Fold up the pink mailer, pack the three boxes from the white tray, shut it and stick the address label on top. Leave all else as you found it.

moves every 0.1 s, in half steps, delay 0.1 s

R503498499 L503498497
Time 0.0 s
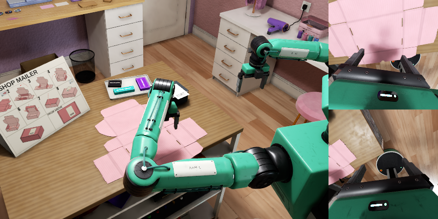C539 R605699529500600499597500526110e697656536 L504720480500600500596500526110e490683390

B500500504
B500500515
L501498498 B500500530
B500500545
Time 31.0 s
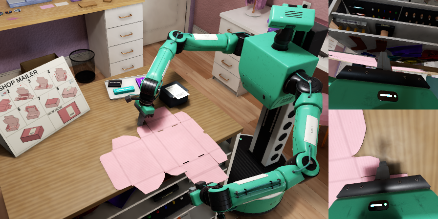C539 R478751518478597487448499585000e521684613 L537755430466570563412501452000e640720434

R502506473 L515498512
R501502487 L503500503
R499488497 L485500490
R504470501 L471498482
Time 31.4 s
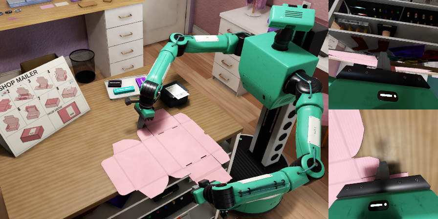C539 R478751514478597487448500585000e523685607 L539756432466570563412501452000e644721433

R533454498 L463496479
R566450490499500502519 L467496481
R586464482495500507500 L481496488
R592480478493500512540
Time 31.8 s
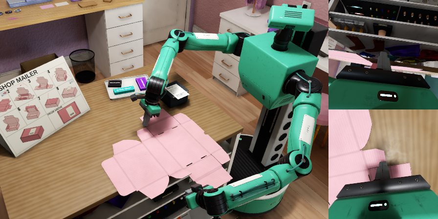C539 R487743511477596486448500585010e523680609 L531756427466569564412501452000e634719436

R594492479489498517524
R594494479485496522527
R593498481482496525500
R594500479483496528526
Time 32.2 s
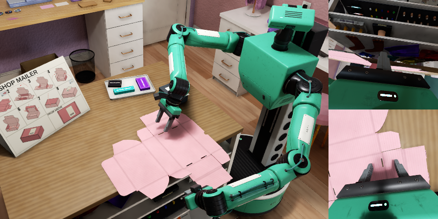C539 R507741506464590477446500584066e524673611 L531756426466570563412501452000e632719437

R595504477483496526500
R592508474483496526512
R585520469482496525500
R575532467482496523500
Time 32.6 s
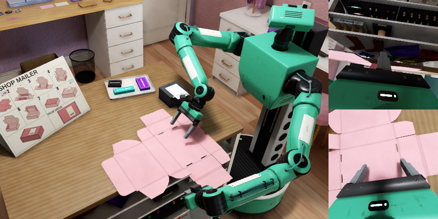C539 R526743501448578465444500583099e527669605 L531756426466570563412501452000e632719437

R545544479490498515500
R516546493
R499530502
R500524506
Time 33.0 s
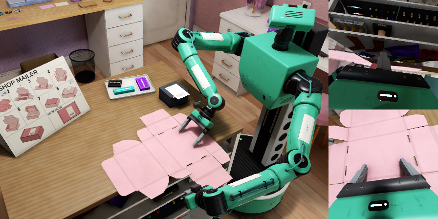C539 R534749497441570459443500582099e530672596 L531755427466570563412500452000e632719437

hold
hold
R499526504 L476500527514504508500
L453502555526510515500
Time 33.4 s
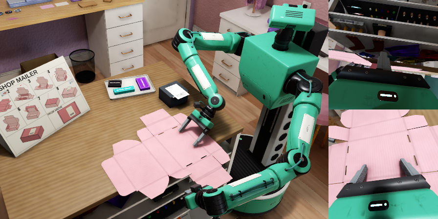C539 R535749497441569458443500582099e530673596 L531755427466569564412500452000e632719437

R496528505 L445504569532508517500
L453500565533502515500
L460496559531500514500
L461488551527498513500
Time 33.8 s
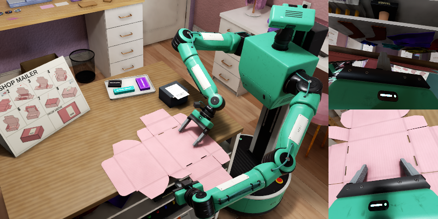C539 R534749497440568458443500582099e530673595 L520756440462547579410501456000e622725444

L463468528516494508500e480498513
L472448506505490504500
L497438501500492500500
L521440513500498500500
